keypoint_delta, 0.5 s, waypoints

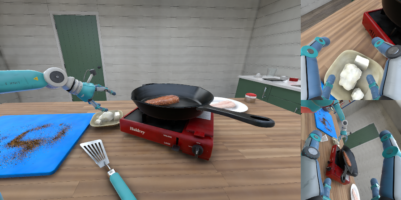R 223 -25 -9, -73 7 68, 63 -31 71, 126, tips 0 -73 123, 72 0 123, 0 72 123, -72 0 123. L -216 200 562, 60 57 57, 78 -58 -24, 101, tips 0 57 123, 57 0 124, 0 -57 124, -57 0 124. Camera 1270, 0 34 94, 100 0 0

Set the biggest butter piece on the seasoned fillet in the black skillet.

R500500500 L515545510501497507488505501t500503500i503500500m500497500r497500500
